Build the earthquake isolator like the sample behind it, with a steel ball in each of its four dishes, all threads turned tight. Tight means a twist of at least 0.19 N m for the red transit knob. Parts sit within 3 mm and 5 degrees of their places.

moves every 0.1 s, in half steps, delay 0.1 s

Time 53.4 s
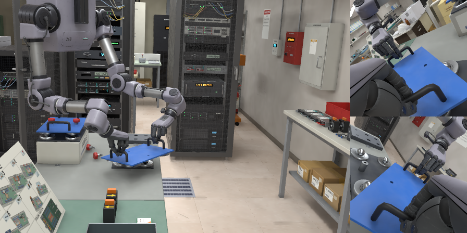C514 R442637646512598516560480578000t515540623i521550626m505545622r488543555l472540551e356582655 L479637694488598484559520578000t515457623i521448625m505453622r488457556l472460551e429573740

B491469583
B492471579
B492470579
B493472574
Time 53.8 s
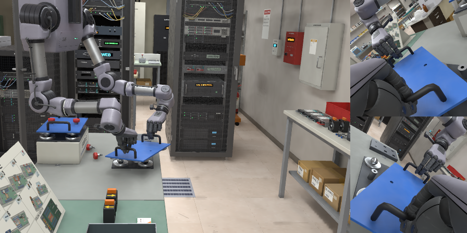C514 R448637656507598518538480590000t515540623i521550626m505545622r488543555l472540551e362582643 L472637712492598482538520590000t515457623i521448625m505453622r488457556l472460551e411573744

B493473572
B493475566
B493477562
Lt506466481m500515490 B494479556
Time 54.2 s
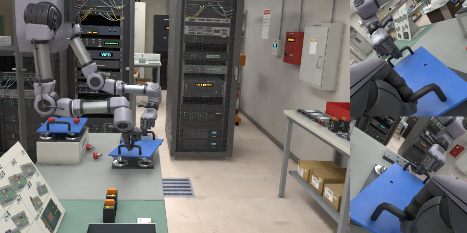C514 R451637665503598520518480596000t515540623i521550626m505545622r488543555l472540551e370582634 L462637725496598480517520596000t515457623i521448625m505453622r488457556l472460551e396573743

B495482550
B495484544
B496486538
B496488531
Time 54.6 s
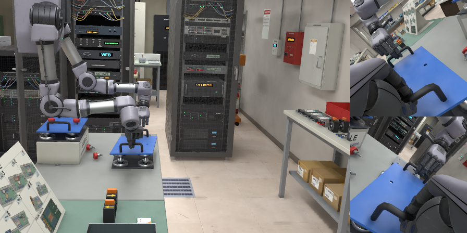C514 R452637672500598520503480598000t515540623i521550626m505545622r488543555l472540551e376582629 L453637733499598480502520598000t515457623i521448625m505453622r488457556l472460551e385573741

B497490525
B498493518
B499497510
hold
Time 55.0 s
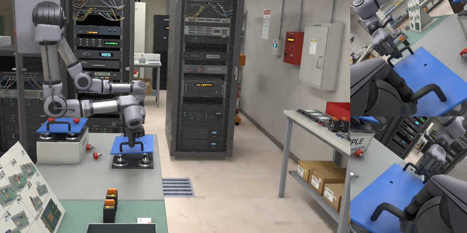C514 R452637675499598520495480598000t515540623i521550626m505545622r488543555l472540551e380582627 L448637736501598480495520598000t515457623i521448625m505453622r488457556l472460551e380573739

hold
Rt507537479m500487490
hold
hold
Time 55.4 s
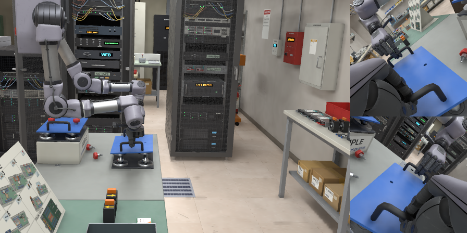C514 R452637676499598520495480598000t515540623i521550626m505545622r488543555l472540551e380582627 L448637736501598480494520598000t515457623i521448625m505453622r488457556l472460551e380573739

R507504504 L505504506
R510516507500498500500 L505516510500498500500m500515489
R510524509 L505524510
R508524507 L506524508
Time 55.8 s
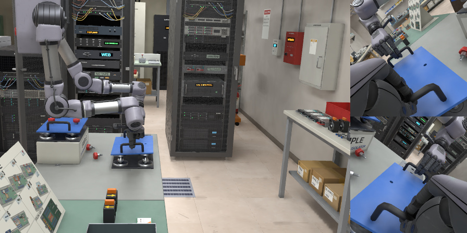C514 R452639677498598520494480598000t515540623i521550626m505545622r488543555l472540551e381582628 L448639737501598480494520598000t515457623i521448625m505453622r488457556l472460551e381573740

R505518504 L505518506
R506510502 L503510503
R504506501 L503506503
R502506501 L504506501
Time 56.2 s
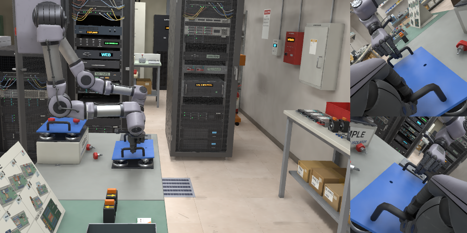C514 R453645678498598520494480598000t515540623i521550625m505545622r488543555l472540551e383582629 L449645738501598480493520598000t515457623i521448625m505453622r488457556l472460551e384571742

hold
hold
hold
hold
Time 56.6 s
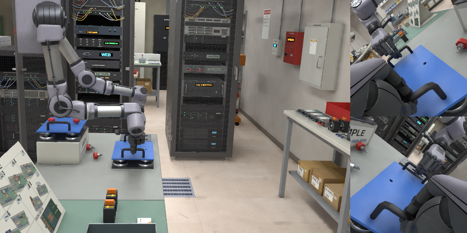C514 R453646678498598520494480598000t515540623i521550625m505545622r488543555l472540551e384582629 L449646738501598480493520598000t515457623i521449625m505453622r488457556l472460551e385570742

R500506500501498498500t504522491i499487495m500492495 L500506500500498500500t503480492i499513495m500509494
R500506500501496498500t500502500i500499500m500499500 L502506501500496500500t500498500i500501500m500501500
Rt500499500i500499500m500501500 L500502500500496500500t500501500i500499500m500499501
R501504498498496499500i500499499 Lm500499500
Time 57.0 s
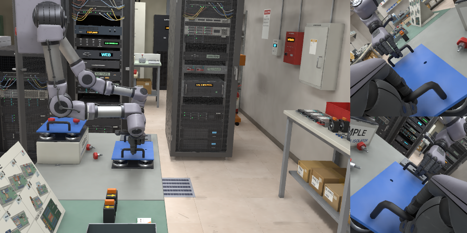C514 R454646678498598520493480598000t515539624i521552626m505545623r488543555l472540551e384582629 L449646738501598480491520598000t515458624i521447626m505453623r488457556l472460551e385570742

R501502498498496499500t499500499i500499499m500501499 L499500502500496500500t500501499i500500499m500499499
R499502498500496500500t499499499i500500499m500502500 Li500499500m500499500
R499502496500496500500t499496499i501506500m500505500 L500500500500496500500t500504500i500496500m500496500
R502498494500496500500t500491500i501513498m500512502r500498504l500499504 L501496498t499509501i501490500m500489502r500502504l500502504
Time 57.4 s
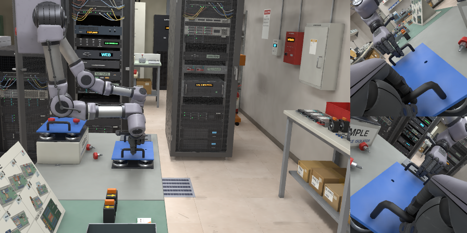C514 R453646678498598520490480597000t515537623i521553626m505548622r488543555l472540551e385582629 L449647738502598480489520597000t516459623i521446625m505451623r488457556l472460551e383571742

R501480496t500488501i502517497m500515502r500497506l501498505 L496480499t499513501i501488500m500485502r500501505l501503505
R502458494500502500500t500488501i501513499m500516502r500498508l501498506 L490464499501500502500t500513501i501488500m500484502r500501505l501502506
R508436479498514501500t500493501m500511502l500499505 L462462501506500502500t500510500i501491500m500488501r500501505l500501505
R516422461497524503500t500498501i500501501m500506501r500500504 L432474498512500502500t500506500r500501505
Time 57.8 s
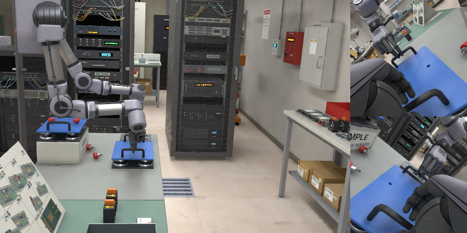C514 R454640677498598520491480598028t515524624i523569624m505566624r489540563l473537557e384582628 L448641738501598481488519597026t515474624i522432625m505434625r488459561l473463557e380573741

R524424440494536505500 L407504497514500502500i500498500r500501504
R534434427493548504500l500500501 L404528500516500503500m500499500
R539438420493554504500r500500501 L403536502516500501500l500500501
R537438417494554505500 L412534501515500500500
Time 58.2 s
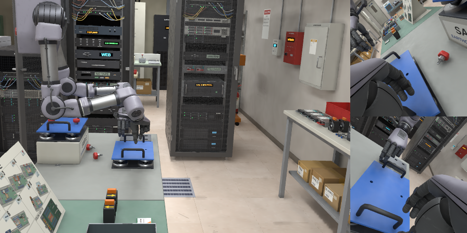C514 R460625663501599515521485597031t515524625i523570625m505569625r489540565l473537559e380582617 L428643739501600492488508599034t515478624i523429625m505429625r489460566l473463559e361580735

R539440420494554505500 L434526499510500501500
R541440418493554504500 L458516500508500502500
R542438416492554506500 L479508502
R539440418492554506500
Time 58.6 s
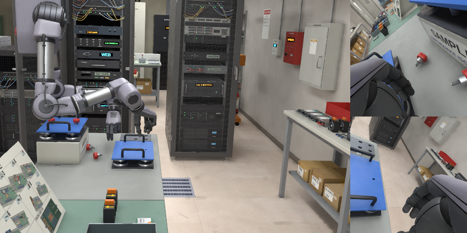C514 R469611645503600510558491581031t515524625i522569625m505569625r489540566l473537559e379579599 L416648739500600500487500599034t515478624i523429625m505429625r489460566l473463560e347582730

R539440420493554504500
R539442420493554504500
R538444422493552504500 L501500498
R536448429493546504500
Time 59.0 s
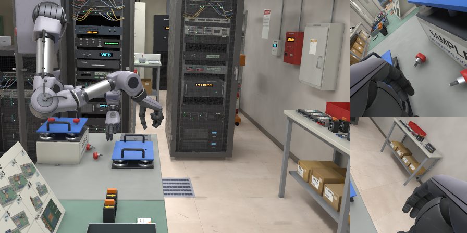C514 R477598628501600504585497553031t515524625i522569625m505569625r489540566l473537559e383571582 L415648739500600500488500599034t515478624i523429625m505429625r489460566l473463560e346582730

R526460447495536503500
R517472463497524503500
R507488483498512501500
R502496494
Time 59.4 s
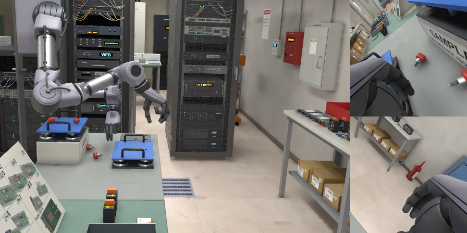C514 R482590617500600500595500532031t515524625i522569625m505569625r489540566l473537559e389564572 L415648739500600500488500599034t515478624i523429625m505429625r489460566l473463560e346582730

hold
R500500500500500500500
B499501499
B493505490
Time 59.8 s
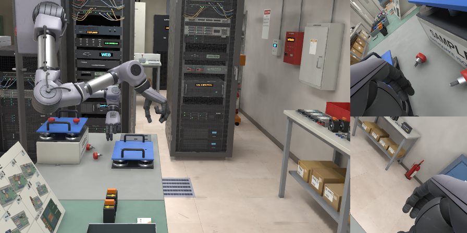C514 R482590617500600500595500531031t515524625i522569625m505569625r489540566l473537559e389564572 L415648739500600500488500599034t515478624i523429625m505429625r489460566l473463560e346582730

B481513474
B469522457
B460529445
B457532440
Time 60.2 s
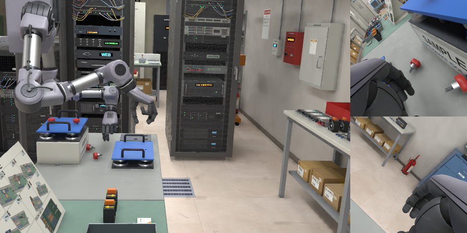C514 R465590609500600500597500522031t515524625i522569625m505569625r489540566l473537559e374564572 L410648736500600500497500600034t515478624i523429625m505429625r489460566l473463560e342582733

B459530443
B465525452
B477516469
B490507486
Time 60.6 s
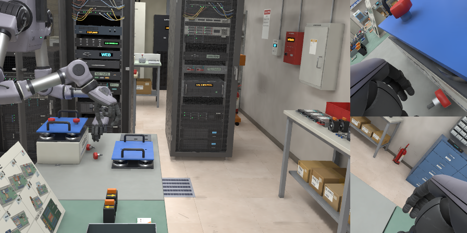C514 R434591599500600500600500507031t515524625i522569625m505569625r489540566l473537559e336564577 L399648733499600500512500599034t515478624i523429625m505429625r489460566l473463560e332582740

hold
hold
hold
hold
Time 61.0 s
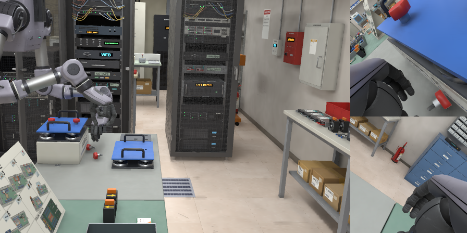C514 R432590598500600500600500505031t515524625i522569625m505569625r489540566l473537559e331564578 L400648733500600500514500599034t515478624i523429625m505429625r489460566l473463560e330582742

hold
hold
L487514500
L477530499
L475542499
